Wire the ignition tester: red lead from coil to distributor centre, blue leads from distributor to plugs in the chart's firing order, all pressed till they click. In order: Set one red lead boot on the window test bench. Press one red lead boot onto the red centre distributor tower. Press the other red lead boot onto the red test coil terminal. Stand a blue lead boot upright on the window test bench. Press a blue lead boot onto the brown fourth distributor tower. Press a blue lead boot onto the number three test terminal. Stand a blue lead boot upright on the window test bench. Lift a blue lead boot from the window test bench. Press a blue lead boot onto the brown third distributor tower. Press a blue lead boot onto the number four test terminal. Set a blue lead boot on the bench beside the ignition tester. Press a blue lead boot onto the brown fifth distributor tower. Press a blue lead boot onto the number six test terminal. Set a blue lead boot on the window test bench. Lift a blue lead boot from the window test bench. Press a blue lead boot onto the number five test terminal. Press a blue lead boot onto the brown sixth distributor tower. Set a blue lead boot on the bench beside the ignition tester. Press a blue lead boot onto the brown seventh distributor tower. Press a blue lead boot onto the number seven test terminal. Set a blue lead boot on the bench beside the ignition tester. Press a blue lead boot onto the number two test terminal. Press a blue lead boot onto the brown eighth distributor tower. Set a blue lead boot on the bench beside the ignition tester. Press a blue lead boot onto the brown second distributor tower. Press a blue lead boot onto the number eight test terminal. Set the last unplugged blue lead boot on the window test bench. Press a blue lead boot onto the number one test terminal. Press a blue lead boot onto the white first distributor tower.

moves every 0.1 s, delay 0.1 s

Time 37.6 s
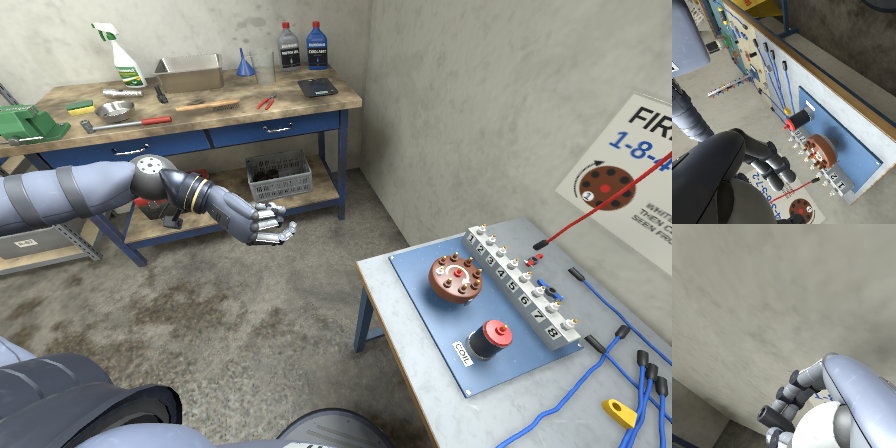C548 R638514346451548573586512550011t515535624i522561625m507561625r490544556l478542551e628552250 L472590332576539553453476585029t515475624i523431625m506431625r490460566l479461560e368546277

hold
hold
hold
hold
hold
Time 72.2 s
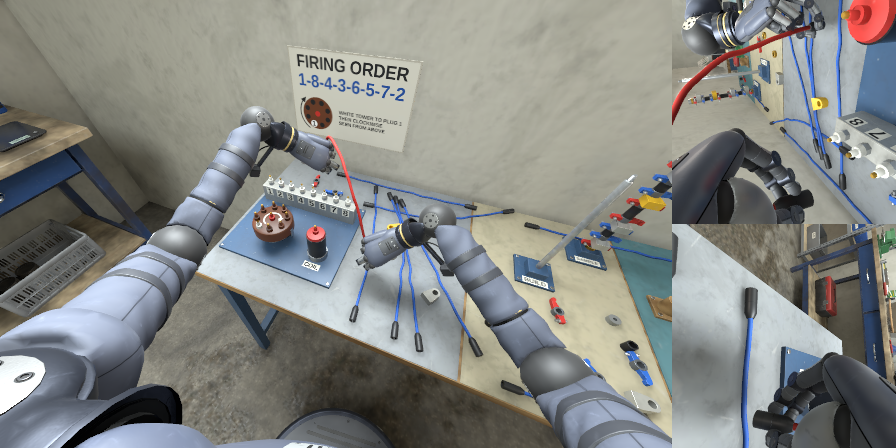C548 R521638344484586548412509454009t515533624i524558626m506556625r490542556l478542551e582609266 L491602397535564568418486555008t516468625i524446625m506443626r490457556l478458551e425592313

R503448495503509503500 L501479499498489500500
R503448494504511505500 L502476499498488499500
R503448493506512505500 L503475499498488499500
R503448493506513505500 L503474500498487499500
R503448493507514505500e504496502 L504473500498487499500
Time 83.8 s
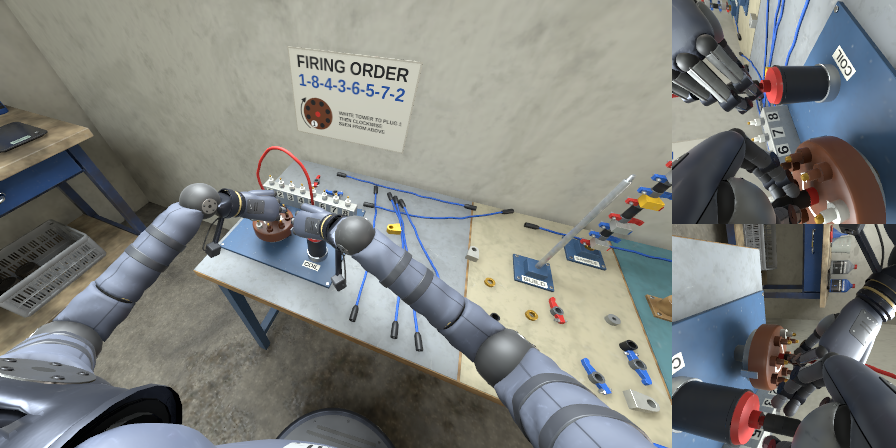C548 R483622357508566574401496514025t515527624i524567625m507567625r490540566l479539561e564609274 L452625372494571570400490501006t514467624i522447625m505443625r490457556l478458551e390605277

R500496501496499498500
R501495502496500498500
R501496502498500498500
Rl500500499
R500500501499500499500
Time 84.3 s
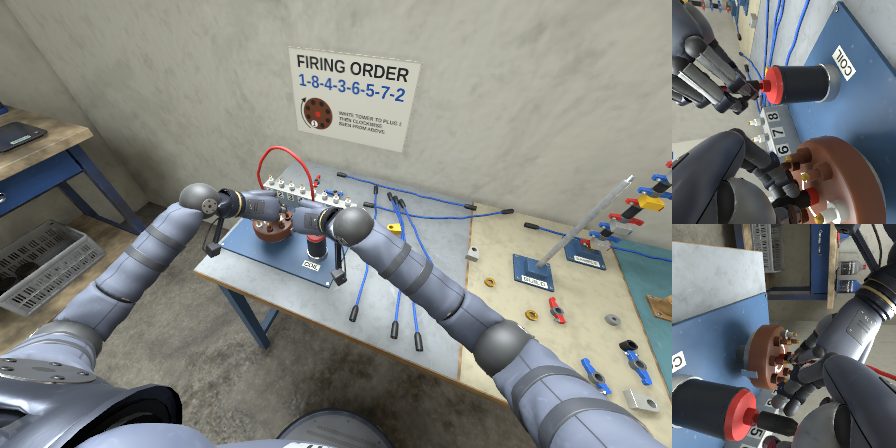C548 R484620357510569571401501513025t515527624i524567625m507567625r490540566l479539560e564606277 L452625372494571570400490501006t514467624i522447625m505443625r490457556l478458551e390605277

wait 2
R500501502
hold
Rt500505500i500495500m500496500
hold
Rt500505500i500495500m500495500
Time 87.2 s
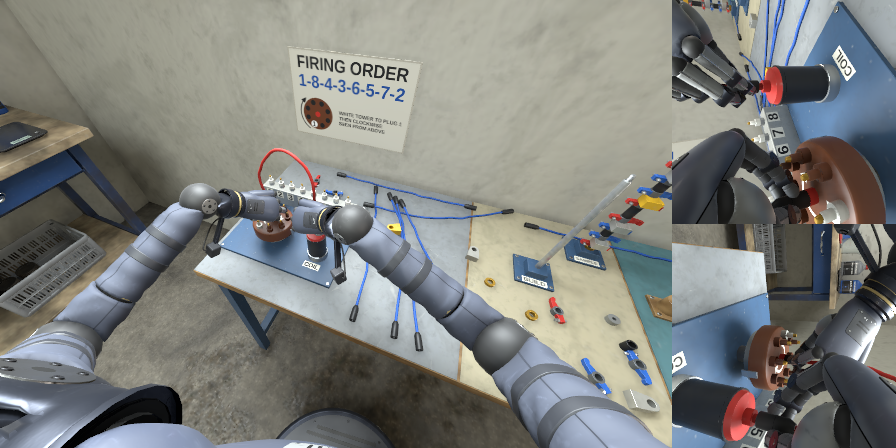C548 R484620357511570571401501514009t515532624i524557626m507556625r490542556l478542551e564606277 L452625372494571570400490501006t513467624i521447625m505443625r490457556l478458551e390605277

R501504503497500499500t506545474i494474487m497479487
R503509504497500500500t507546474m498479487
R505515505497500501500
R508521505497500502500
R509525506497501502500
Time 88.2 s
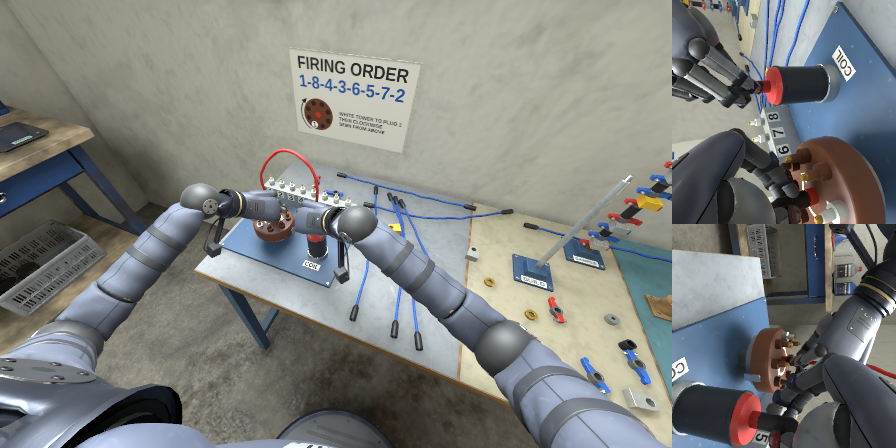C548 R484622358508572569401499513007t512534624i525556626m506555625r490543556l478542551e564606277 L452626373494571570400491501006t513466624i521447625m505443625r490457556l478458551e391606278

R500507503499501495500
R500506502
Li498517492
Rt508547473i493474488m498478487
R501507502500500499500 Li497516493
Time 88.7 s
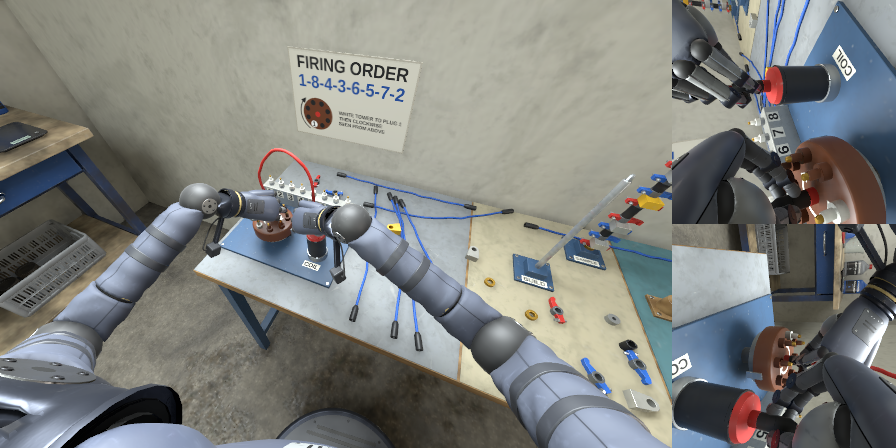C548 R483622357511572569401502513008t513533624i525556626m506555625r490543556l478542551e563606278 L452625372494571570400490501005t514466624i526450624m505443625r490457556l478458551e390605277

Li494510495
hold
hold
Lt506458477i495513494m500522488
hold
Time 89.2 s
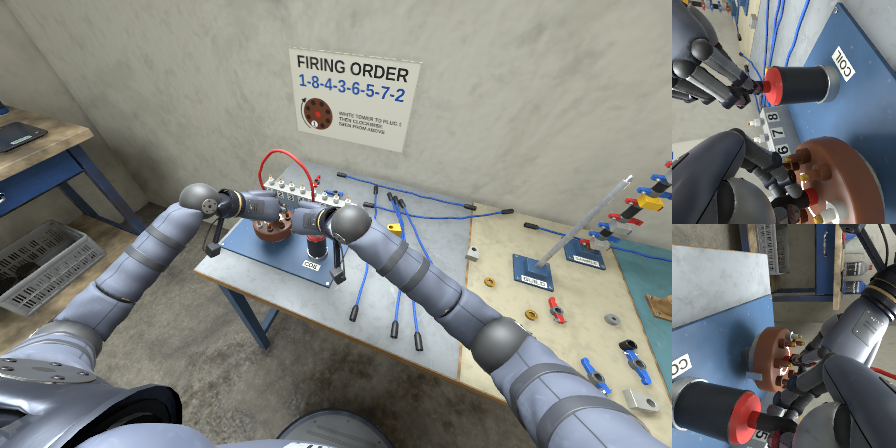C548 R483622357511571570401502513008t513533624i524556626m506555625r490543556l478542551e563606278 L452626372494571570400490501005t512466624i524449625m504442626r490457556l478458551e390605277

hold
hold
R500502502500500500500
Lt507459477i496514493
hold
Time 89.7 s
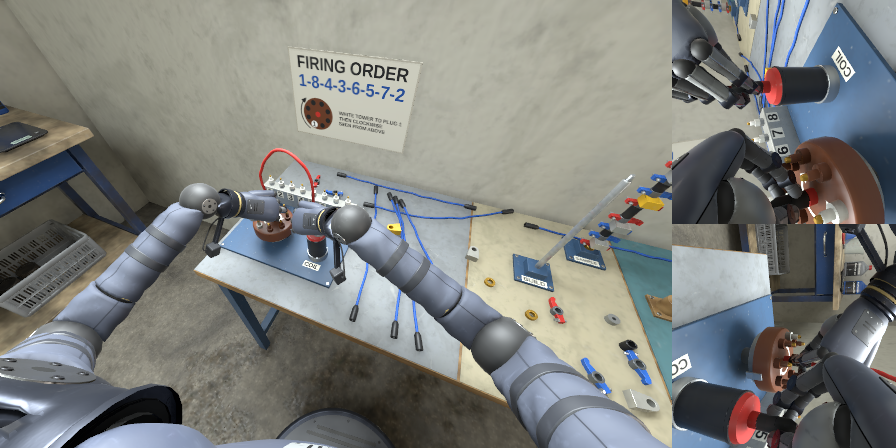C548 R483622357511571570401502513007t513533624i524556626m506555625r490543556l478542551e563606277 L452625372494571570400490501005t513465624i524449625m504442626r490457556l478458551e390605277

hold
R500501502
hold
Lt506459477m500523487
hold
Rt508546474m499477486 Lt505464482i494512494m500520489
R501504502t507540481i495480491m499483490r500500502l500499501 Lt501484495i497505498m499509496
R501506503499500499500t504518494i498496497m500497496r501497503l501498503 L501505502t500501500i500499500m499500500
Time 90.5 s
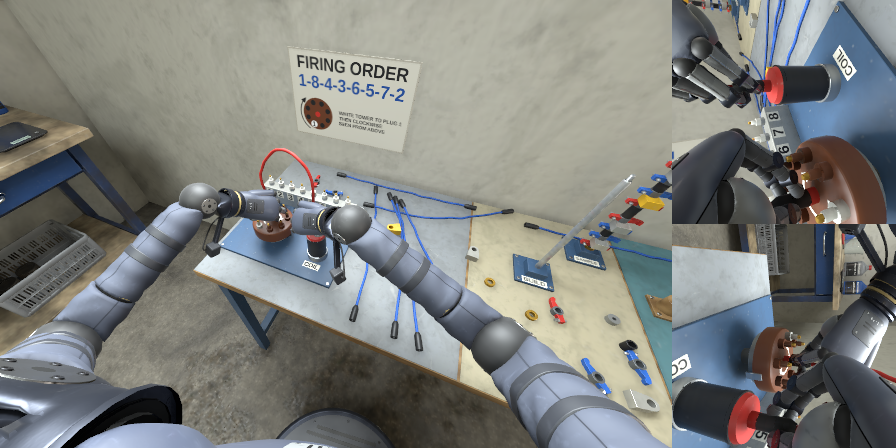C548 R483622357511571570401502513007t513533624i524556626m506554625r490543556l478542551e563606277 L452625372494571570400490501005t513466624i525449625m506442626r490457556l478458551e390605277

R501507502t502498500i500509500m501510500r500498508l501498507 L501503501t501502500i501498500m499498500
R501506500t502494500i498513500m500513500r500499505l501498508 L501500500t501502499i502496500m499497500
R500502497t502492500i500511499m500513501r500500503 L501496496t501502499i502495500m499496500
R499495493t502493500i498507499m500507500r500500502 L501490493t501507500i501487501m500491500r500502503l500501503
R502489489t500498500i499501500m500501500r500500502l500500503 L502486489t501507500i499488501m501494499r500501503
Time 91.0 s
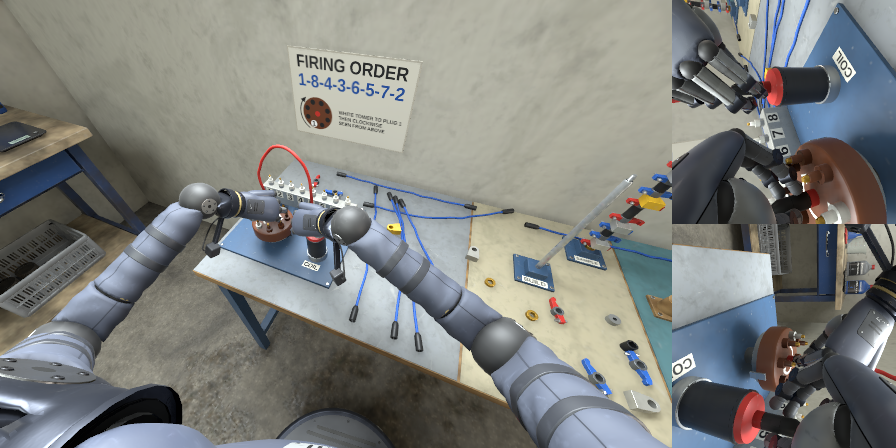C548 R483622356511572569401503513026t515527624i525567625m506568625r490541563l479539559e563606276 L452624370494572570401490501014t514470624i527445624m504438626r490457556l478458551e389604275

R506484487r500500502l500500501 L504482488t501503500r500502506l501502506
R512481486r500500502 L506480488i498496500m501499499l500501503
R517478486t500501500l500500499 L508477489500499500500t501498500i498498500m501500500r500500504l500500503
R523475486500499500500 L510475491r500500502l500500502
R530473485 L510473492r500500502
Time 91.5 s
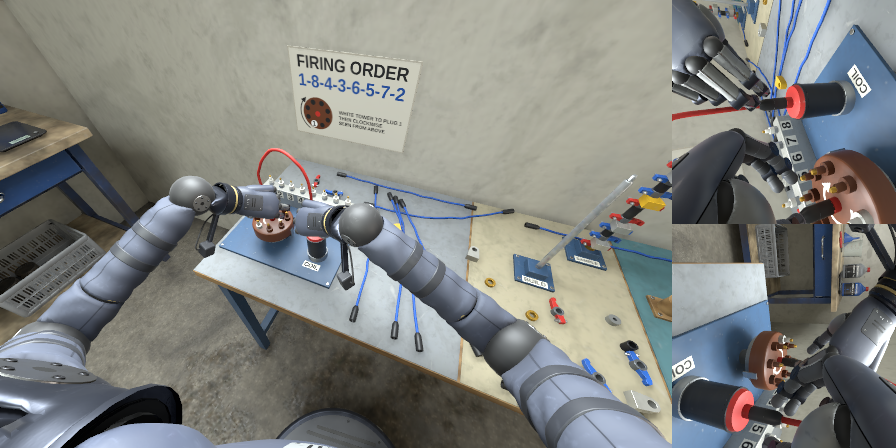C548 R489612349511571569401503513027t515526624i524568626m506568625r490541566l479539560e571605276 L455614364493571570400490500026t515474624i524433625m506433625r490459563l478460557e388602277

R533471484500499499500 L511471492
R534468483 L510470493r500500502l500500501e505496514
R534467481499499500500 L509469493r500501501
R535467480 L508468493r500501501
R534471480497499500500 L504470491501502501500l501501501
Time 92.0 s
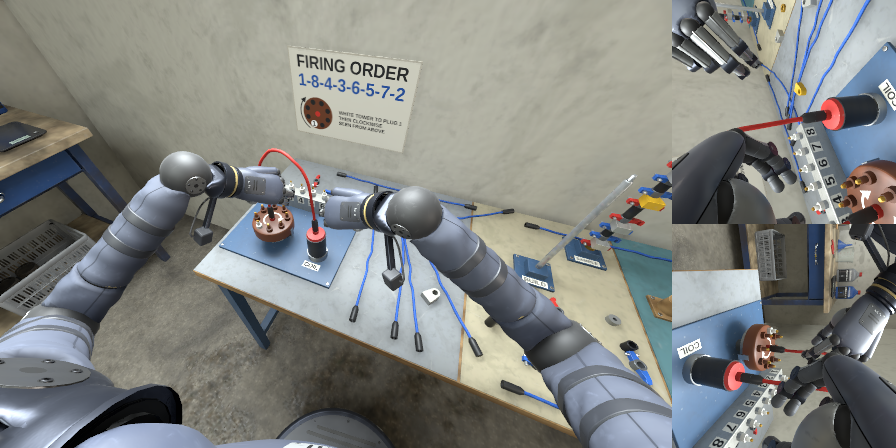C548 R506596339510571569401503511026t515526624i524567626m506568625r490541566l479539560e586599274 L460598360493571570400490500026t515474624i524433625m506433625r490459566l478460559e390598285

R532477481495499500500 L500473488501505501500
R528487484492500501500 L494481485500508501500
R523497487490501501500 L489490483500510501500
R517510490487502501500 L484502480501513502500e481495477
R513520492485502501500 L480511478502515503500e480499467
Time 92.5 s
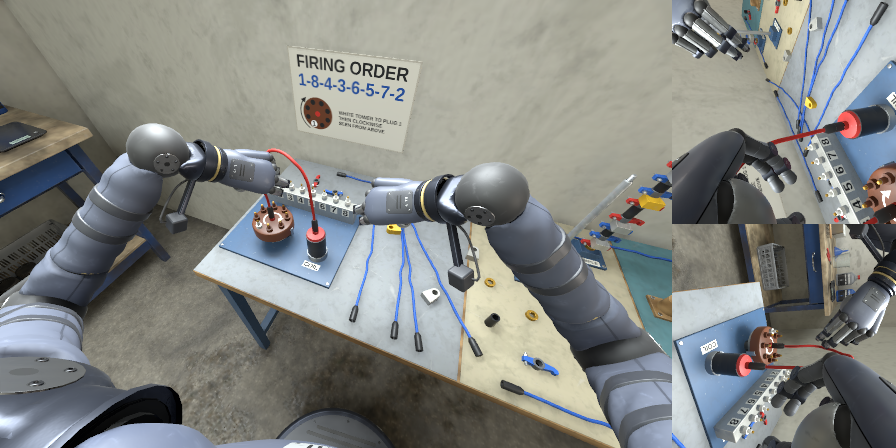C548 R521588330508580560401503510026t515526624i524567626m506568625r490541566l479539560e596595270 L458587353501570571402488513026t515474624i524433625m506433625r490460566l479461560e383593282

R511528493484502502500 L478516477503516503500e482503461
R510531492484502502500 L477519477504516502500e487508458
R512533490483503502500 L478519475505515501500e494515457
R513533488483503503500 L480518474507514501500
R514531485483504503500 L482517472508514501500
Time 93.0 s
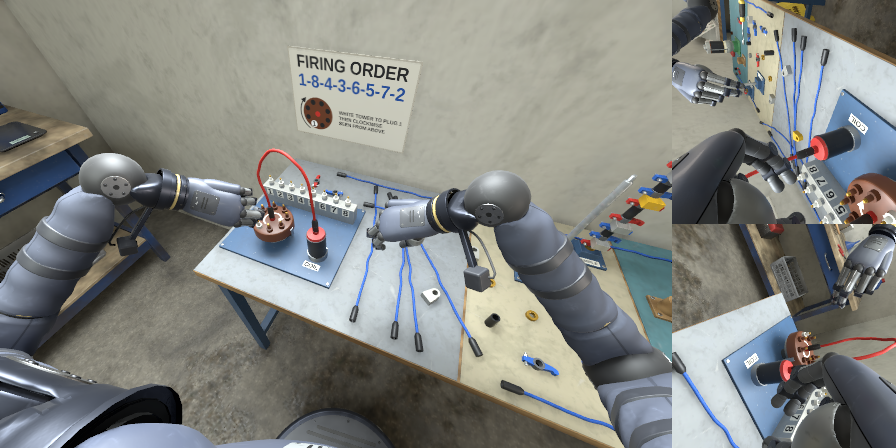C548 R528605324507594533401503514026t515526624i524567626m506568625r490541566l479539560e599600263 L447596340520565574410482539026t515474624i524433625m506433625r490460566l479461560e378598259

R514528483484504503500 L483518470508514501500
R512526483485505503500e504511483 L486520469507514500500
R510525483486505503500e502511483 L489523469507514499500
R507527485487505503500 L491525468507513499500
R505530488490505502500 L494527467507512499500
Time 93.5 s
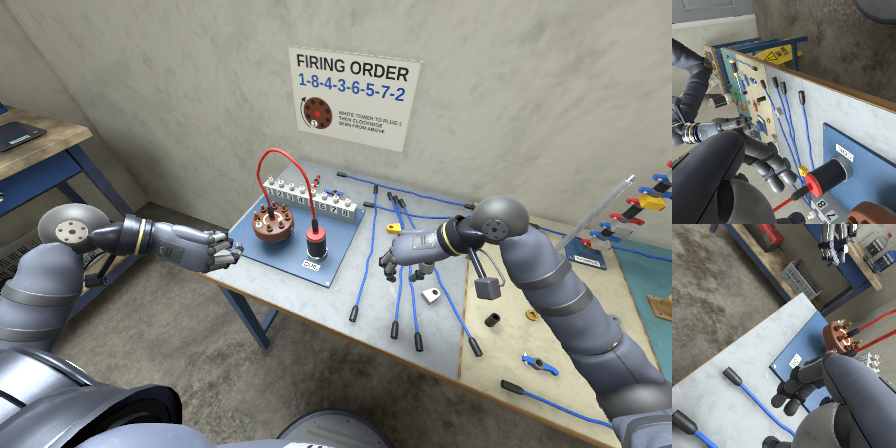C548 R534620314502600505402501521026t515526624i524567626m506568625r490541566l479539560e601605254 L440606324540553575423476558026t515474624i524433625m506433625r490460566l479461560e385608235

R503530490492504502500 L496525470506511499500
R502528492494503501500 L498521475505510499500
R501524496497502501500 L499516481504507499500
R501520498498501500500 L500512486502505499500
R501512499 L500506492
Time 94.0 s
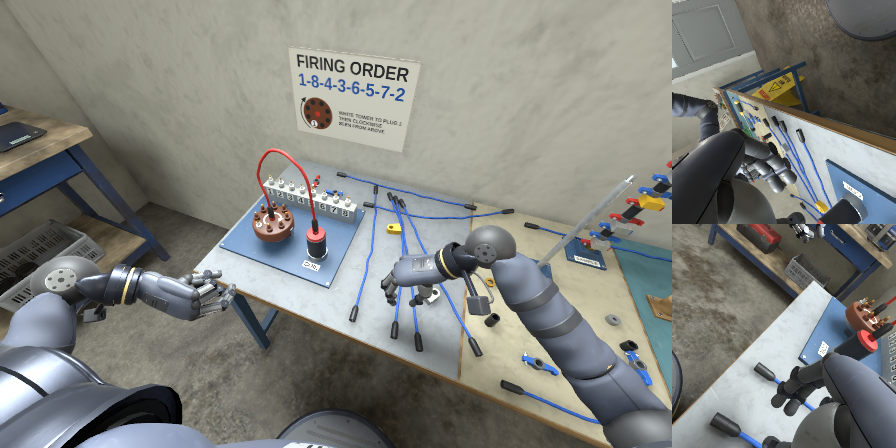C548 R535635309499600493404501527026t515526624i524567626m506568625r490541566l479539560e601610247 L439617310554544572433471568026t515474624i524433625m506433625r490460566l479461560e392611219

R500504500500500500500 L500502498500501500500
hold
hold
R499506496i500499500m500499500 L500500500
R497513491501501501500
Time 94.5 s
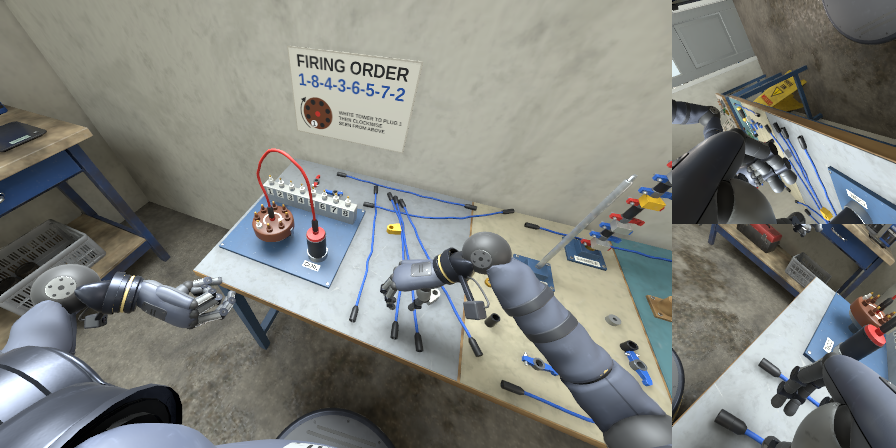C548 R535637309499600493404501527026t515526624i524567626m506568625r490541566l479539560e601610246 L439618308555544571434471569026t515474624i524433625m506433625r490460566l479461560e392611219

R496521487
R495526485
R495528488500500501500
R496525492
R499519496
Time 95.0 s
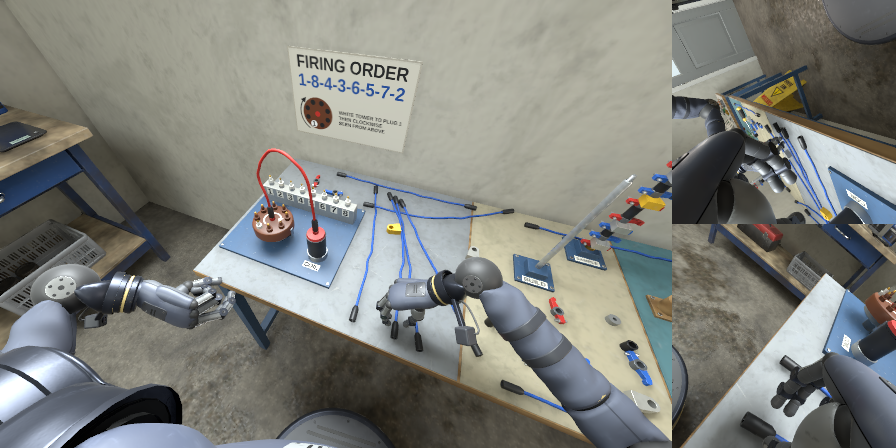C548 R532649303498600493404500528026t515526624i524567626m506567625r490541566l479539560e600614238 L439618309555544571434471569026t515474624i524433625m506433625r490460566l479461560e392611219

R500513499
R500507500
hold
hold
Rt500504500i500495500m500497501
Rt500505500i500494500m500496501
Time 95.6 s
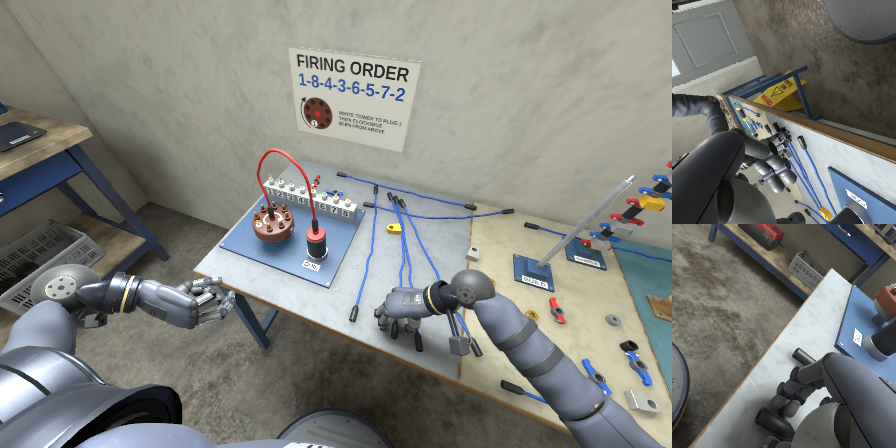C548 R532654302498600493404500528025t515526624i524566626m506566625r490541566l479539560e600615236 L439618309555544571434471569026t515474624i524433625m506433625r490460566l479461560e392611219

Rt500505500i500494500m500496500
Rt500504500i500494500m500494500
Rt500504500i500494500m500494500
Rt500499500i500499500m500495500
Rm500494500
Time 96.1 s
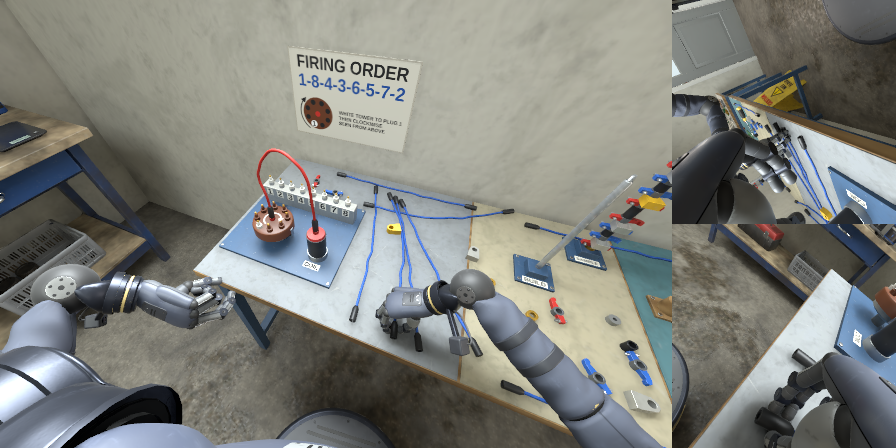C548 R532654302497600493404499528014t515531625i525559626m506561626r490541566l479539560e600615236 L439618309555544571434471569026t515474624i524433625m506433625r490460566l479461560e392611219

Rt500506498i499494498m500497498
Rt501516495i498490497m500495497r500500498l500501498
Rt502524492i497487496m499492495r500500497l501500497
Rt503525491i497487495m499490495l501500497
Rr500500497l501501497
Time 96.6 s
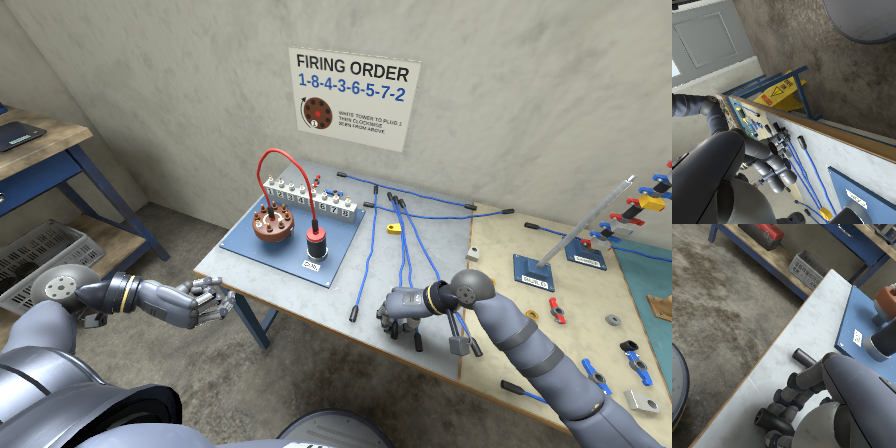C548 R532654302498600493404500528011t515532624i524558626m506559625r490541564l479539558e600615236 L439618309555544571434471569026t515474624i524433625m506433625r490460566l479461560e392611219

Rt503523492r500500497l501500497
Rl500500498
Rr500500497l500500498
hold
Rr500501497l500501498
R500500500 Lt500505500i500495500m500495500
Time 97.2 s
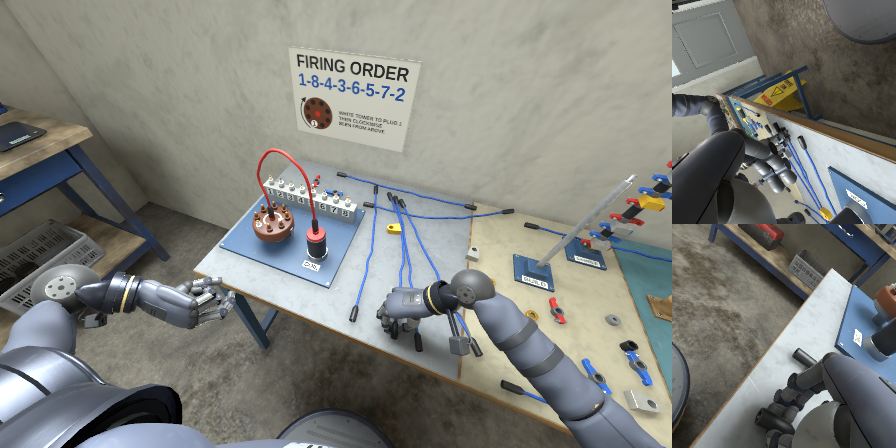C548 R532654302498600493404500528011t514533624i524558626m506559625r490541559l479540553e600615236 L439618309555544571434471569026t515474624i524433625m506433625r490460566l479461560e392611219

R501497500 L502500504500501500500t500513500i500487500m500487500
R501493501500501501500i497486495m499490496r499501498l500501499 L503501508499503501500t500519500i500481500m500481500
R501488502498501502500 L505501511499504502500
R502483502496501503500 L506501512499505502500
R504478504495501504500 L507500513499505502500
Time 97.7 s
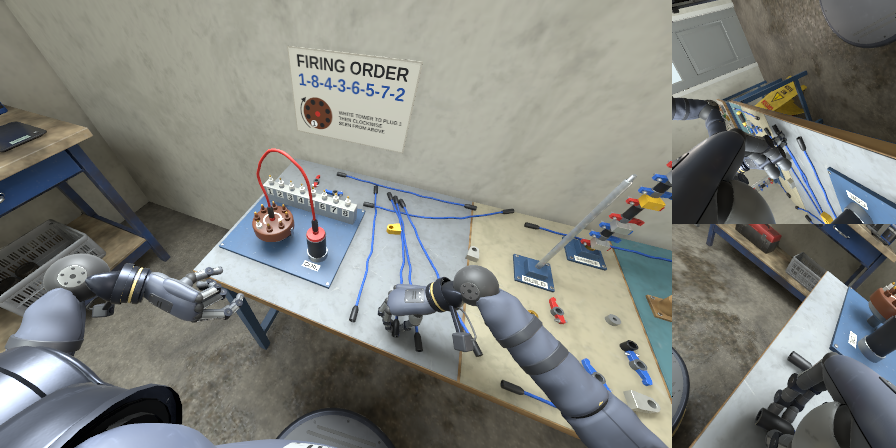C548 R533649303495599490404498529011t514533624i524558626m506559625r490542556l478541552e601614238 L441618313558546567438470573064t515493624i524414625m506414625r490460566l479461560e389610226

R505475505494502504500 L509500513499505502500
R506471505493503505500 L510500513499505502500
R506467506491503507500 L511500513499505501500
R506463508489503509500 L513500513499505501500
R506459509488504509500 L514500513499504502500
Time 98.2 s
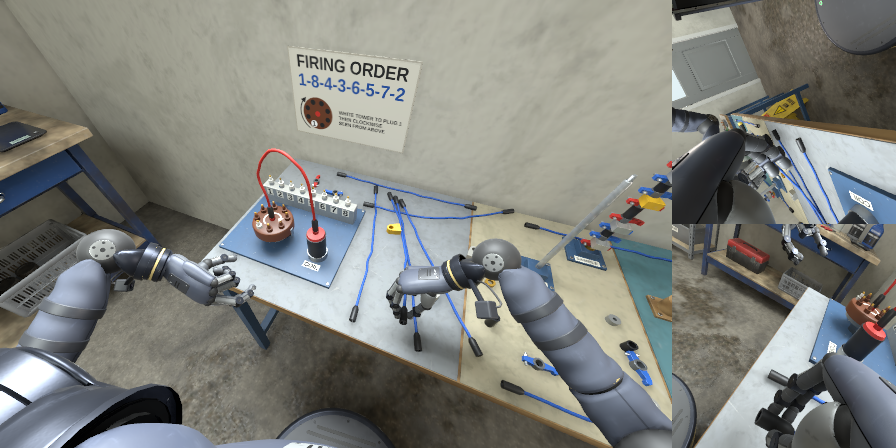C548 R536630306481595475407491536011t514533624i524558626m506559625r490542556l478541552e603610244 L448619320563549560447470580065t515494624i524413625m506413625r490460566l479461560e386609240

R506457510487505510500 L514500509499503502500
R505456511486505510500 L514499505499502501500
R504455512486505511500 L514498501500502500500
R503455512486506511500 L513498500
R501455513486506510500 L513499499
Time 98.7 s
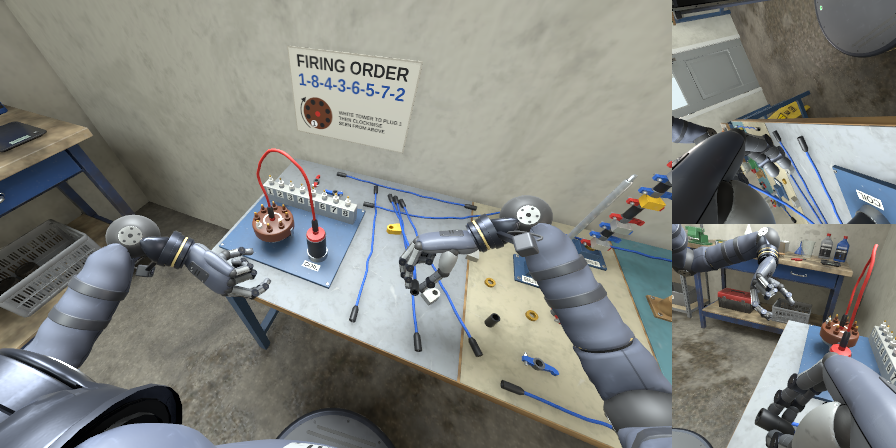C548 R537608311462582457413484547011t514533624i524558626m506559625r490542556l478541552e602604254 L454618322564551558451470582065t515494624i524413625m506413625r490460566l479461560e386610248

R500454513487506510500 L513499499
R499452513489507510500 L513499498
R498451513490508510500 L513499498
R499451513491509511500 L513498498
R499450514492510511500 L513498498
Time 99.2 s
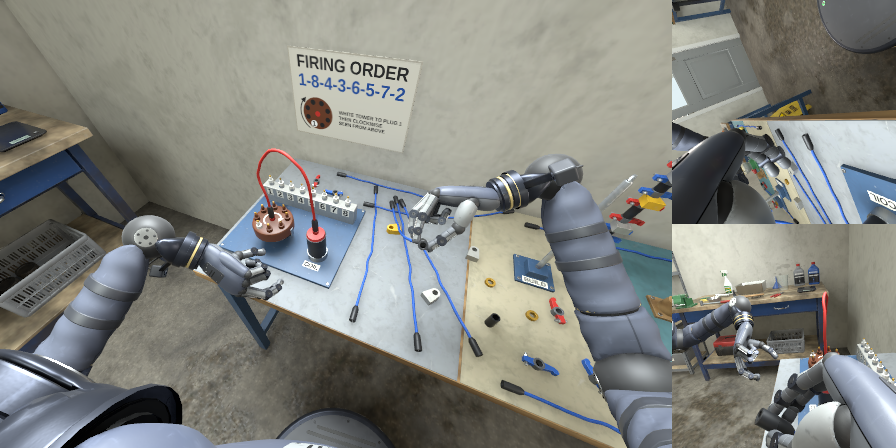C548 R536581317441562448424479562011t514533624i524558626m506559625r490542556l478541552e600598263 L462618321564551558450470581065t515494624i524413625m506413625r490460566l479461560e387611250

R501451514494511511500 L514499499
R502451514496511511500 L515499499
R504453513497511511500 L516499500
R505455514498511511500 L517499501500501501500
R505459515498510511500 L520501503499502501500
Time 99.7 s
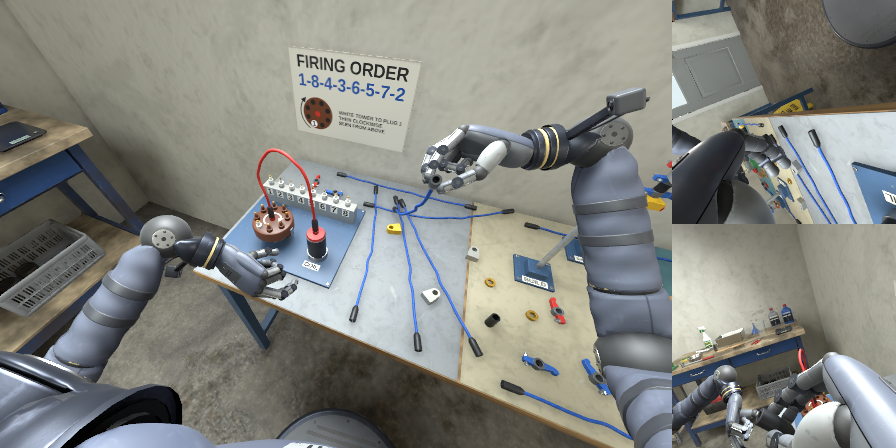C548 R537555326421545458443471577011t514533624i524558626m506559625r490542556l478541552e600593268 L470617321564551557451470582065t515494624i524413625m506413625r490460566l479461560e390613255

R505463515499509511500 L522504503499502501500
R504468515500509511500 L525507503499502502500
R503472514501509510500 L527509502
R501476510501507510500 L528509498500500501500e519511510
R500478507501506510500 L528508494500499501500e520512505
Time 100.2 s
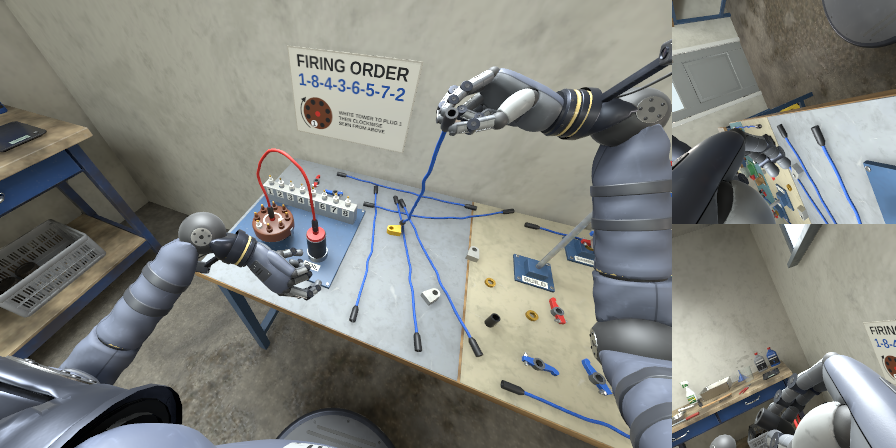C548 R538537333408528471462462584011t514533624i524558626m506559625r490542556l478541552e598591272 L484621322564554555454469583065t515494624i524413625m506413625r490460566l479461560e397616263

R499481502501505510500t505523492i497485494m500491496r500501499l500501499 L528505490500498500500
R499485497501503509500 L528503486500496499500
R499490492501502509500 L526504482501495498500
R499494487502502509500 L523505480502494497500
R499497482502502508500 L520505479502494497500
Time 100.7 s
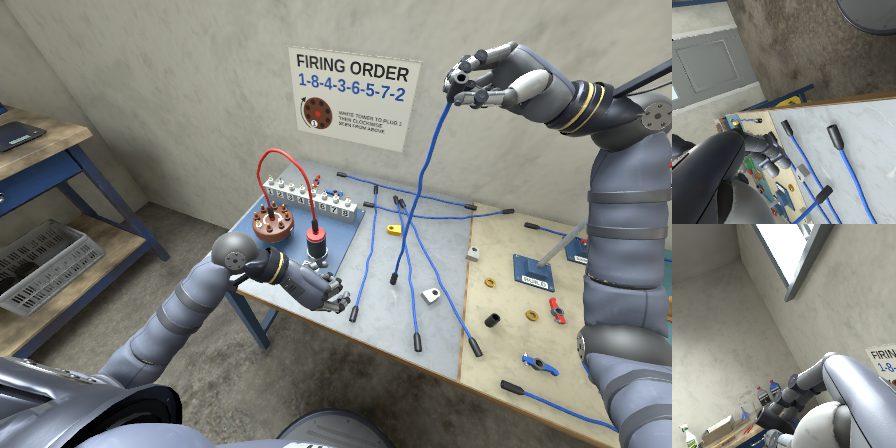C548 R537529332403512478475454585011t515532624i523558626m506558625r490543555l478542551e596596270 L498624314560552561447469579065t515494624i524413625m506413625r490460566l479461560e405622259

R500499479502502507500 L518504479502494497500e514511474
R502501477501501506500 L515503481502493496500
R504502475500500505500 L513501484502494496500
R505504474500499504500 L511503488502495497500
R505507475500499504500 L510506493501496497500
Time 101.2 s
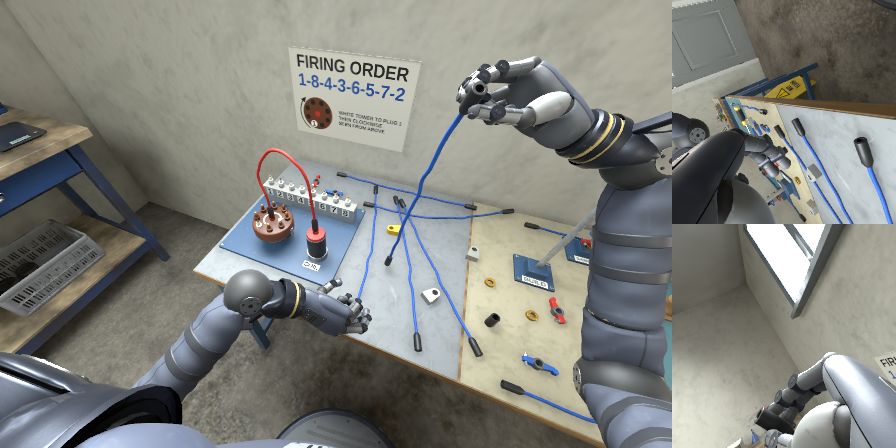C548 R538530319402503480481451585011t515532624i523558626m506558625r490543555l478542551e596605260 L505625306556546569437470571065t515494624i524413625m506413625r490460566l479461560e411627246

R505509476t502523492 L510510499501497498500
R505510477500499501500 L510513504
R505509479 L510514507
R504507480 L510513509
R504506481 L511513510e512504503
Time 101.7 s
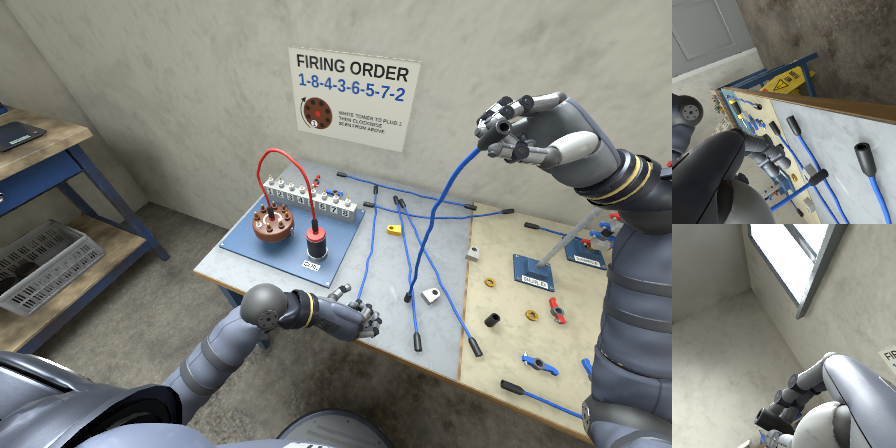C548 R541534307402500479482450585011t515532624i523558626m506558625r490543555l478542551e597611249 L511632308555544571434471569065t515494624i524413625m506413625r490460566l479461560e415628244

R504506481 L511513510
R504505481 L510512509
R504505483 L509510508
R503504486 L507509507
R502503488 L506508506
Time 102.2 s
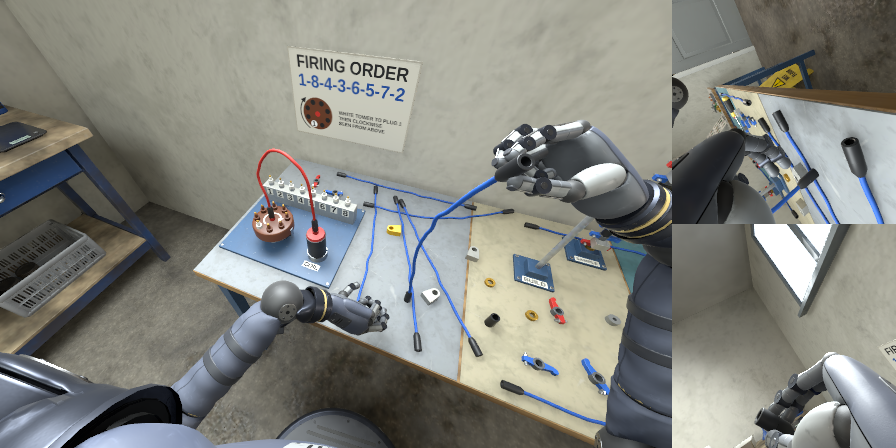C548 R543537297402500479481450585011t515532624i523558626m506558625r490543555l478542551e598615241 L516639313555544571434471569065t515494624i524413625m506413625r490460566l479461560e420630246

R502503490 L505507505
R502503492 L505505504
R502502494 L503504503
R501501495 L502503502
hold
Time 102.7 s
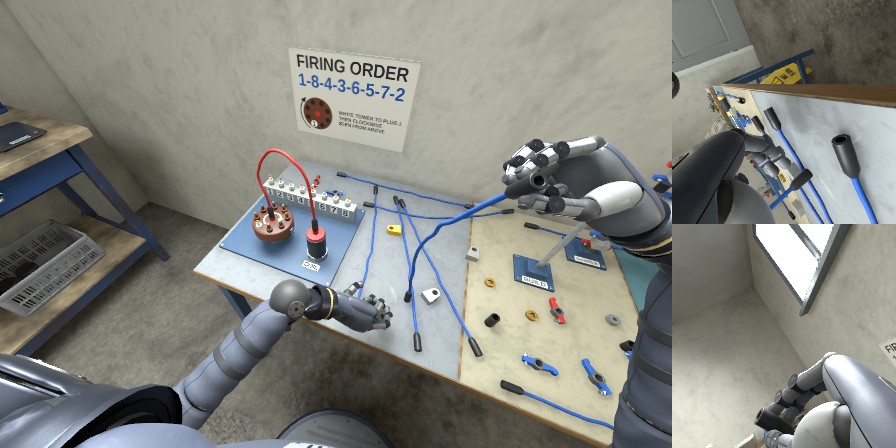C548 R544538293402500479481450585011t515532624i523558626m506558625r490543555l478542551e598616237 L518641315555544571434471569065t515494624i524413625m506413625r490460566l479461560e422630248

hold
R500500500
hold
hold
L505502501497500499500t500493500i500506500m500505500
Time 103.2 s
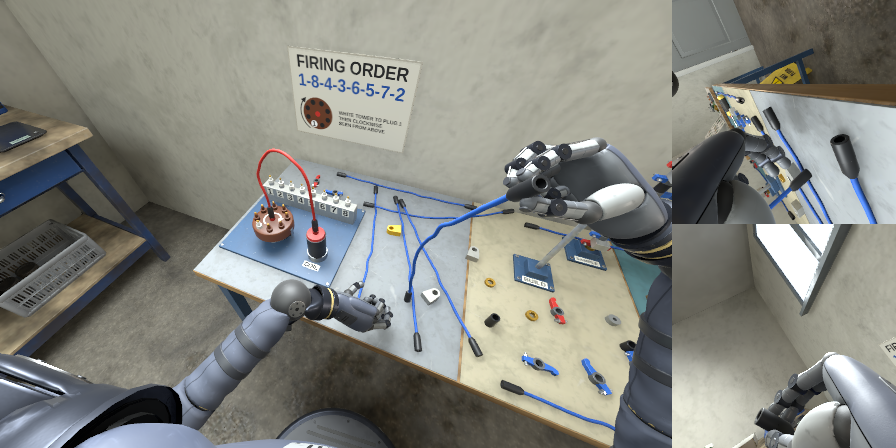C548 R544538293402500478481450585011t515532624i523558626m506558625r490543555l478542551e598616236 L518641315555544571434471569065t515494624i524413625m506413625r490460566l479461560e422630248

Rm500493497 L511504502493500498500t500486500i500512500m500512500
L518506502488500497500i500512500m500512500
L523509502485500496500t500498500i500503500m500504500
L525509502484500496500t501490499i499505500m500504499r500500499l500500499e515501521
L524509503484500496500t500499500i500503500m500504500r499500500l500499500e509498527
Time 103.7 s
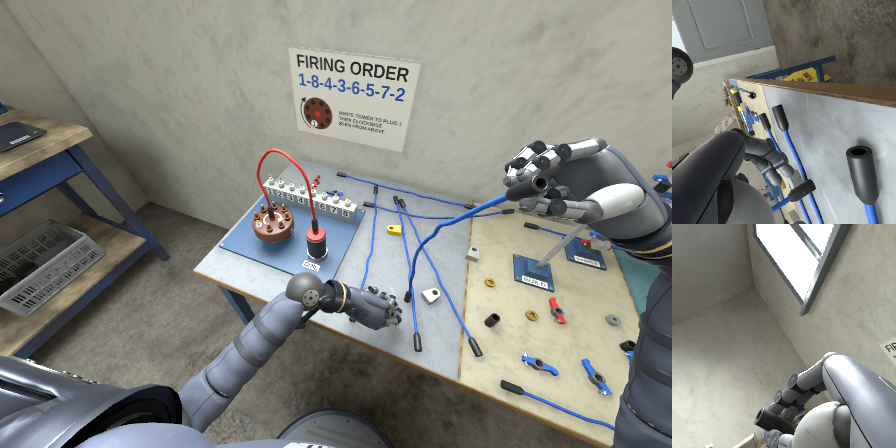C548 R544538293402500478481450585011t514533624i523558626m507559626r490543555l478542551e598616236 L528645315558555560433490574043t515482624i524424625m506424625r490460566l479461559e430632255

L523509505486500496500t500497500i500505500l500500501e507497527
L522508506488500496500t500494499i500504499m500504499l501500500e509496526
L521507508491500498500t502478495i499511498m500510497r500500497l500500498e508495525
L519507511495500499500t500498500i500502500m500502500r501500500l500500499e508494525
L515506511t499506502i500497501m500498502r500500501l500500501e506494520
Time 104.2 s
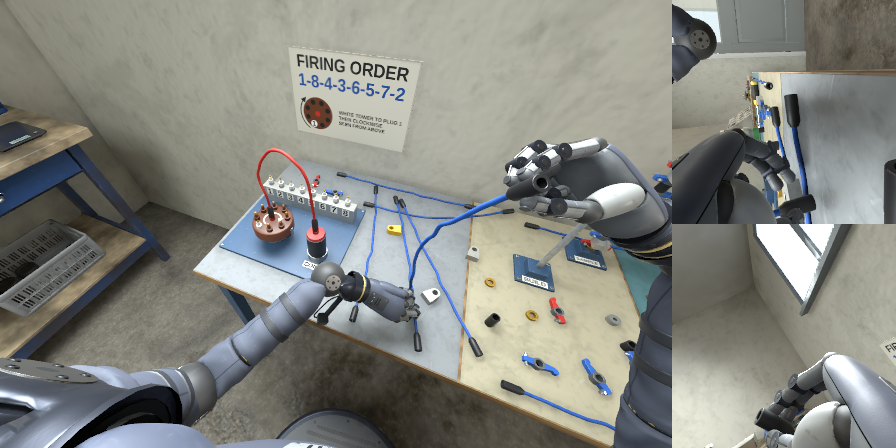C548 R544538293402500479481450585011t514533624i523558626m507559626r490543555l478542551e598616237 L540650319560563548433508574016t516465622i523435624m506434623r490460564l479461558e435629269

L509503508i501494501m500495502r500500502e504496514
L504501504e502498507
Lt500502500
hold
hold
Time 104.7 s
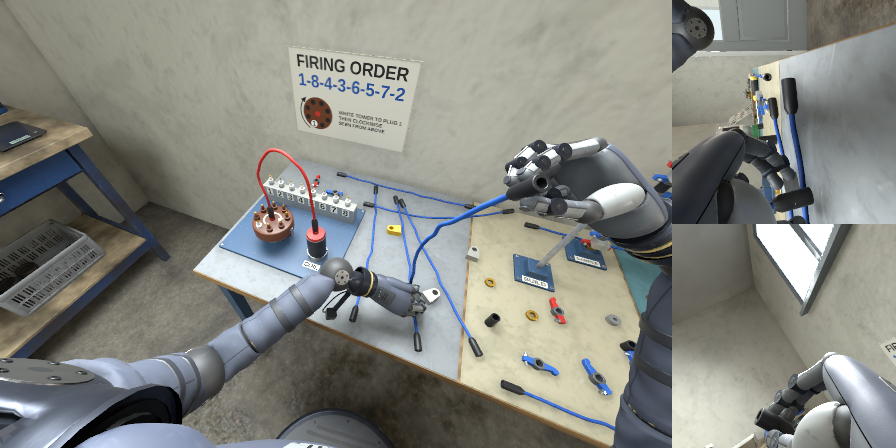C548 R544538293402500478481450585011t514533624i523558626m507559626r490543555l478542551e598616237 L543651321561563548433508574033t515477624i524429625m506429625r490460566l479461560e436628272

Lt500494500i500503500m500505500
Li500504500
Li500504500m500505500
Lt500495500i500504500m500505500
Lt500496500i500504500m500505500
